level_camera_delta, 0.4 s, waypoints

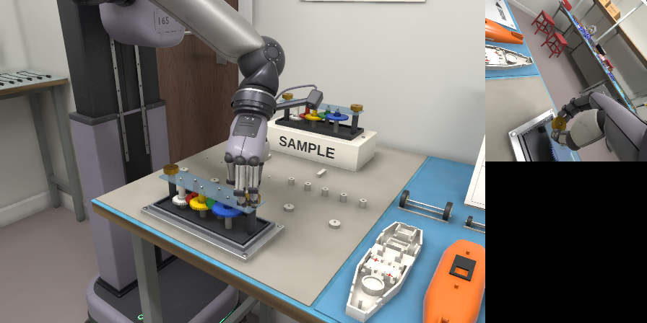R 14 265 484, 1 100 0, -28 0 -96, 19, tips 11 21 104, 20 52 105, 5 53 105, -8 34 49. Base. Camera 342, 0 40 92, 100 0 0

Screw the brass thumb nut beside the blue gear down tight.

R499501500500578501485t504513497i499496499m500492497r500501499 B500500500
